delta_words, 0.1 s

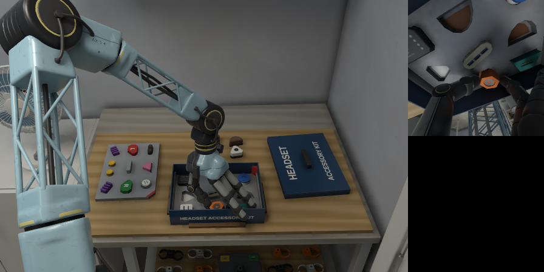R -14 891 797, 1 97 -23, 88 -12 -47, 43, tips 0 -2 170, 30 126 156, 0 64 178, -30 127 155. Base. Camera 943, -2 63 78, 100 3 0

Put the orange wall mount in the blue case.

R left 2 down 5 away 1 tipaway 0 open 10t500491505i500500500m500500500r500502498 B500500500
